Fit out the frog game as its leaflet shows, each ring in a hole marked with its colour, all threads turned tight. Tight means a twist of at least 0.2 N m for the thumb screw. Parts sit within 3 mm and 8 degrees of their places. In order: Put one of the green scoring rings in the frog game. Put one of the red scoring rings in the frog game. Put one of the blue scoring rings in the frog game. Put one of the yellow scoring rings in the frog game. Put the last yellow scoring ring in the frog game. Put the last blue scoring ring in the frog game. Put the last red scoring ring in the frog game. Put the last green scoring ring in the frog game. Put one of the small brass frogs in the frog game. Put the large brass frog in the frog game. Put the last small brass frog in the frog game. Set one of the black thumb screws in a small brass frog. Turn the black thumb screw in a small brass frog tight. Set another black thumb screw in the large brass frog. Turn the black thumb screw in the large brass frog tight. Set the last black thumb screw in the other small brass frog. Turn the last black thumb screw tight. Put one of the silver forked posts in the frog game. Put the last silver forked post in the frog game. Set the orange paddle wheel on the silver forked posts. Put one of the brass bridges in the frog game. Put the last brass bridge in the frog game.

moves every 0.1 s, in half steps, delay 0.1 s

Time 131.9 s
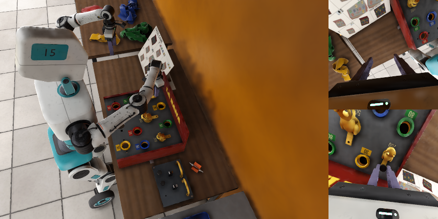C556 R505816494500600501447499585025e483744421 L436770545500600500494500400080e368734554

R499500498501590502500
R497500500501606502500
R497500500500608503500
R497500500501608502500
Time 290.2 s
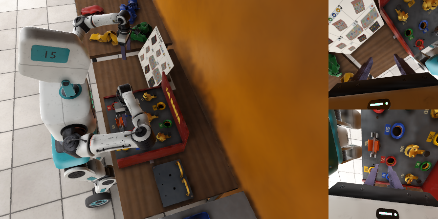C556 R472801423504599487596500529035e493721362 L458770536500600500477500403080e392734556

R600518433506500501500e488524405
R600516433504500502500
R600516433503500500500
R598518434504500499500
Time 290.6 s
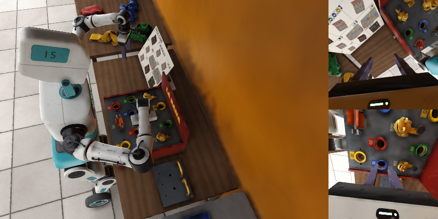C556 R494804408502600491596501529035e490727340 L458770536500600500477500403080e392733556

R598516434504502499500
R600516433504502499500
R600518433506500501500
R598520434e492512481
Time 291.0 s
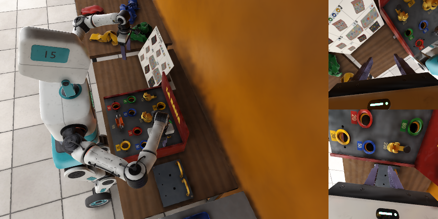C556 R516808394501600495596500529035e486732328 L458770536500600500477500403080e392734556

R598528437504500499500e498512494
R593538441504500499500
R572556453
R549566469502500499500
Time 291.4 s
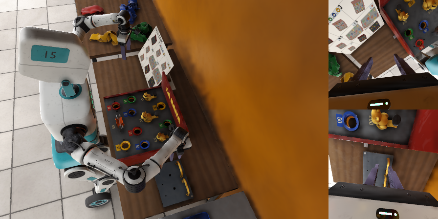C556 R537814379499600499596501529035e486736326 L458770536500600500477500403080e392734556

R525556487
R509540499
R501522504
hold
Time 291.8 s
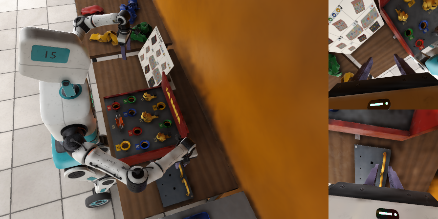C556 R543827374499600500596501529035e487742328 L458770536500600500477500403080e392734556

hold
hold
hold
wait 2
R500516500
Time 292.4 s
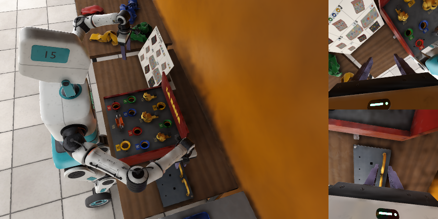C556 R543827375500600500596500529035e487742328 L458770536500600500477500403080e392734556

R501534502
R500536503
R498528501
R499514498
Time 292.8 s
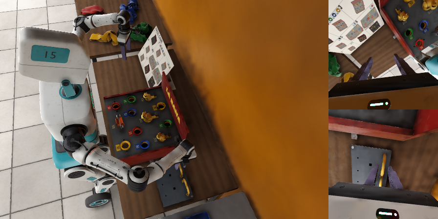C556 R543833375500600500596500529035e488745329 L458770536500600500477500403080e392734556

hold
R500500500
R500500500500500500464
hold
hold
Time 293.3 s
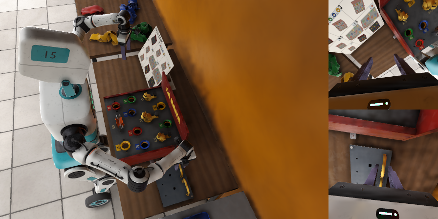C556 R543834375500600500596500529035e488745329 L458770536500600500477500403080e392734556

hold
hold
hold
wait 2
R500494500
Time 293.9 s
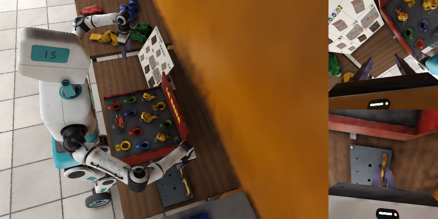C556 R543834375500600500596500529011e488745329 L458770536500600500477500403080e392734556

R500488500
R501482502
R501476502
R500464500
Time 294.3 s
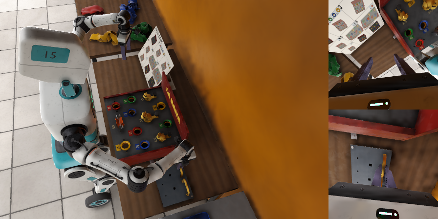C556 R543832375500600500596500529011e488744328 L458770536500600500477500403080e392734556

R498448501
R487422507
R472402513e488456484
R450400519e480452475
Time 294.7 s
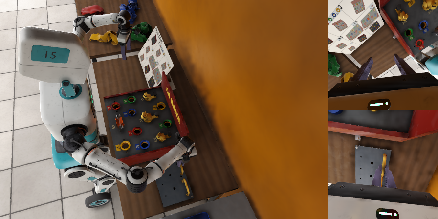C556 R542821375500600500596500529011e487740327 L458770536500600500477500403080e392734556

R429412529
R411432537
R400450542
R396462550
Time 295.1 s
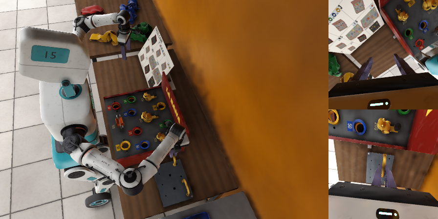C556 R528802382501600500596499529011e482732321 L458770536500600500477500403080e392734556

R396468557
R400472567
R405476573e517470537
R408478581e524466557
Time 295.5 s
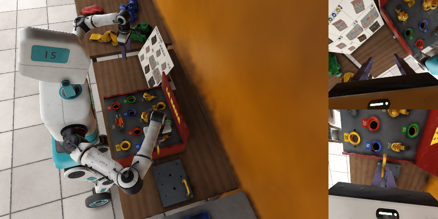C556 R505794394501600500596499529011e482727323 L458770536500600500477500403080e392734556

R413480587e526464570
R419482593
R424484596
R425486598
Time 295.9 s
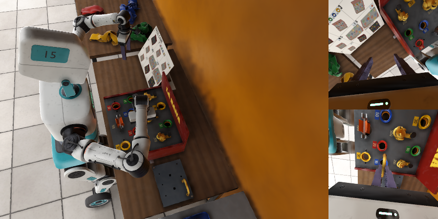C556 R487789413501600499596500529011e488719338 L458770536500600500477500403080e392734556

R425484598
R425484598e498468607
R427484597
R427484597
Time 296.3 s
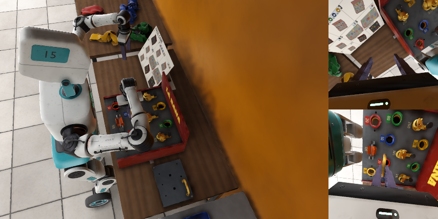C556 R468786437500600499596500529011e489711369 L458770536500600500477500403080e392733556

R427486597
R427494597
R427508594
R436534586
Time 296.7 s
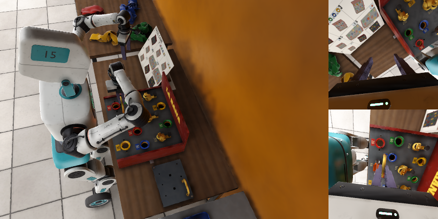C556 R454784455500600499596500529011e484709388 L458770536500600500477500403080e392733556

R446560573
R465580547
R483586524
R497568510503498500500e499524516
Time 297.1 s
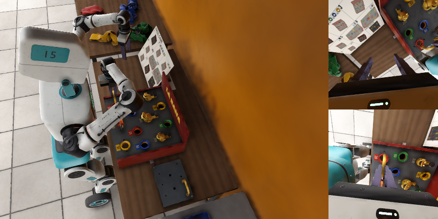C556 R442796471500600499596500529011e477715406 L458770536500600500477500403080e392733556

R501544502
R502520499
hold
hold
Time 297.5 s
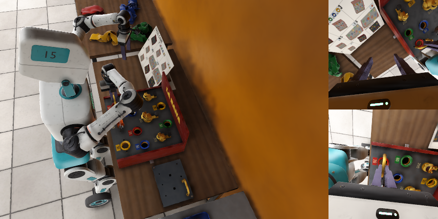C556 R442806472500600500596500529011e477719409 L458770536500600500477500403080e392734556

hold
hold
hold
R500500500
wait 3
R500506500
R501512502
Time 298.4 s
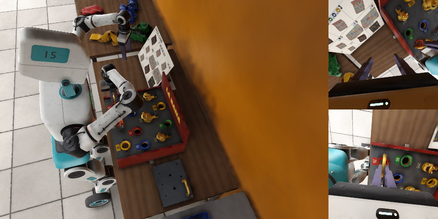C556 R442807472500600500596500529011e477719409 L458770536500600500477500403080e392734556

R501514502
R500512500
R500514500
R498514501
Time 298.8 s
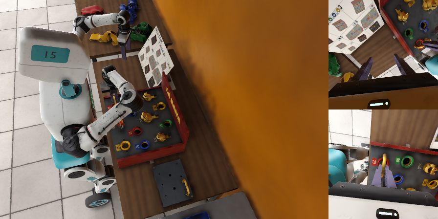C556 R442810472500600500596500529011e477720409 L458770536500600500477500403080e392734556

R500510500
hold
hold
R500498500
R499488498
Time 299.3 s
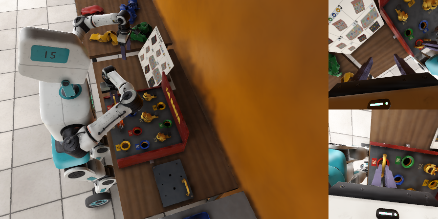C556 R442810472500600500596500529011e477721409 L458770536500600500477500403080e392734556

R499486498
hold
hold
hold
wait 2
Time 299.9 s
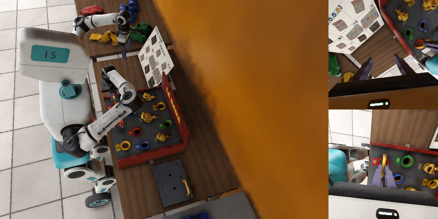C556 R442808472500600500596500529011e477720409 L458770536500600500477500403080e392734556

hold
R500502503
R500508503500500503500
R500512500
R502514499
hold
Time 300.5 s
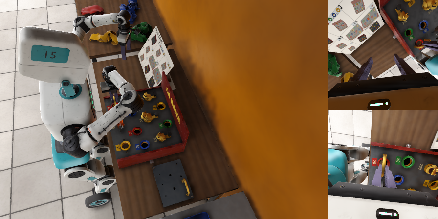C556 R442810472499600500596501529011e478721409 L458770536500600500477500403080e392734556

R500502500
hold
hold
R500506500
R500512500500500500512
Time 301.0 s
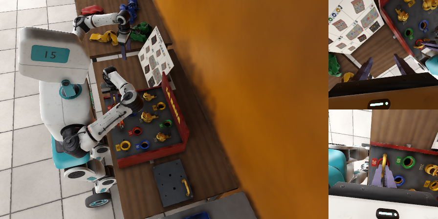C556 R442812472499600500596501529011e478722409 L458770536500600500477500403080e392734556

hold
hold
hold
hold
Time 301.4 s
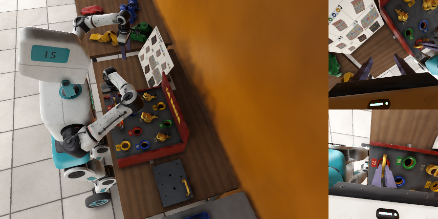C556 R442813472499600500596501529019e478723410 L458770536500600500477500403080e392734556

hold
R500496500
R500478500500500497500
R503456498500500497513
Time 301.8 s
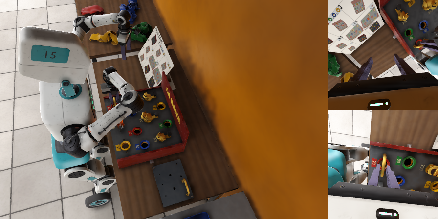C556 R442812472499600500596501529023e478723410 L458770536500600500477500403080e392734556

R514440482
R533438464
R556456438497500500500
R575478416
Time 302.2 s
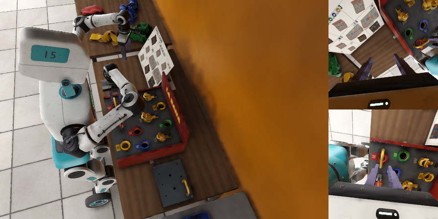C556 R447800466500600500596500529036e480716403 L458770536500600500477500403080e392734556

R584496408494500499500
R584506405
R584512405494500499500
R584514405494500499500e519506400
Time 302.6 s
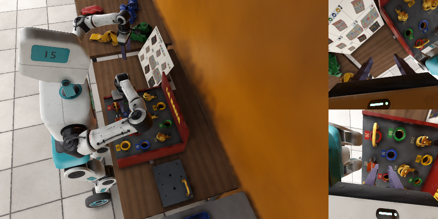C556 R465799446501600498596500529036e489715381 L458770536500600500477500403080e392734556

R584514408493500497500
R584512408
R584512405496500498500
R584512405493500497500
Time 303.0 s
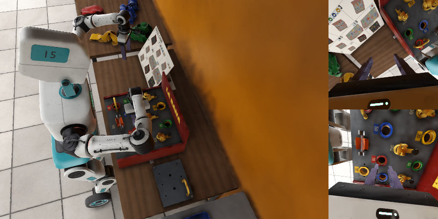C556 R483802425501600495596500529036e492718358 L458770536500600500477500403080e392733556

R584512408e486512422
R584512408493502497500
R586512407
R586512407494500499500
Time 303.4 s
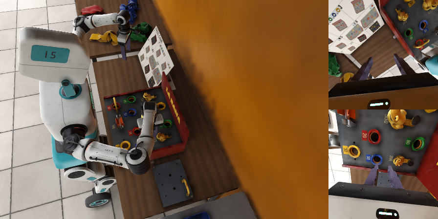C556 R502804404502600491596500529036e489722339 L458770536500600500477500403080e392734556

R584512405493500497500
R584512408495500496500e481512457
R584512408496500498500e482512461
R586512407495500496500e487514472
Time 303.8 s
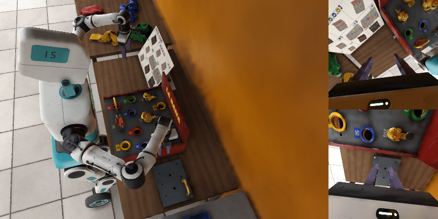C556 R520807383503599489596500529036e484726326 L458770536500600500477500403080e392734556

R583514406e490512480
R584514408496500498500
R583522410496500498500
R580536416496500498500
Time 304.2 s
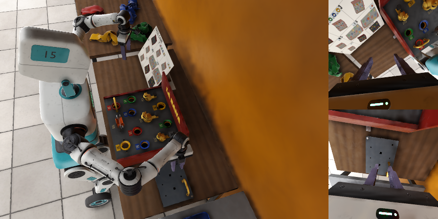C556 R539811362504599486596501529036e482729321 L458770536500600500477500403080e392734556

R564552432496500498500
R547562452
R525558477498500497500
R509544496
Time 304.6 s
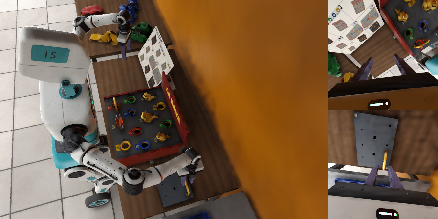C556 R551822348503599484596501529036e484736323 L458770536500600500477500403080e392734556

R502522503
hold
hold
R498500501
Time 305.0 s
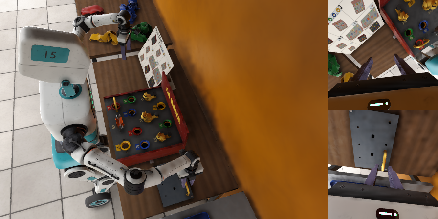C556 R551826348505599483596500529036e485738324 L458770536500600500477500403080e392734556

hold
hold
hold
R500518500
R500536500
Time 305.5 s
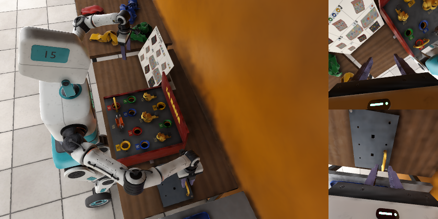C556 R551826348505599484596500529036e485738324 L458770536500600500477500403080e392734556

R501538502
R501528502
R500516500
hold
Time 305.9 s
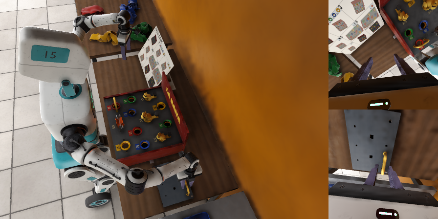C556 R551834348505599483596500529036e486741326 L458770536500600500477500403080e392734556

hold
R500498500500500500464
hold
hold
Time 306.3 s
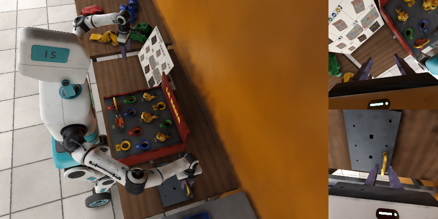C556 R551834348505599483596500529036e486742326 L458770536500600500477500403080e392734556

hold
hold
hold
hold
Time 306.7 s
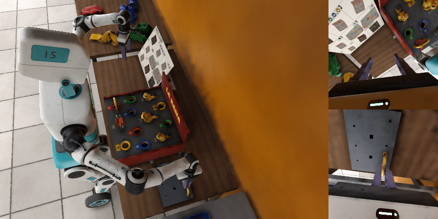C556 R551834348505599484596500529011e486742326 L458770536500600500477500403080e392734556

hold
R500496500
R500488500
R500482500
R500476503
R500462503
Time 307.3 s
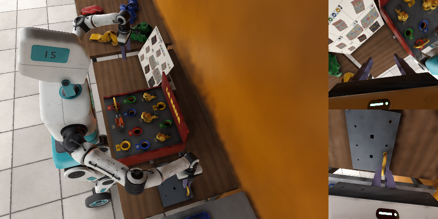C556 R551832348505599484596500529011e486741325 L458770536500600500477500403080e392734556

R497446502e491470491
R484422509
R467404519
R443408534
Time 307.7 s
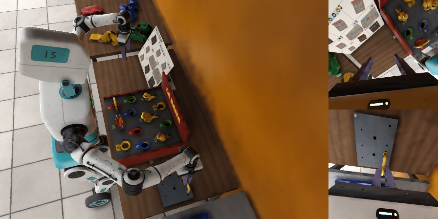C556 R549817350505599484596500529011e484735323 L458770536500600500477500403080e392734556

R421424547
R405446556
R397464562
R393476564e487478492
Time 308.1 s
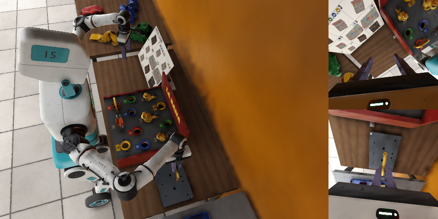C556 R531803360506598483596499529011e478728316 L458770536500600500477500403080e392734556

R392480565
R391482564
R391484564
R392484565
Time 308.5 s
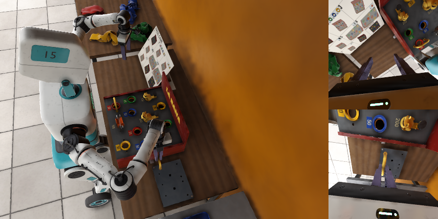C556 R508798374506598483596499529011e476724316 L458770536500600500477500403080e392734556

R392484565
R390484567e521462554
R390486567e522456565
R392496565e526462577
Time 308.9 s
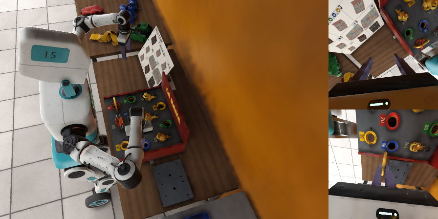C556 R484795389506598483596499529011e480718324 L458770536500600500477500403080e392734556

R397510562e527470589
R419534548e525486586
R445552532
R470552517
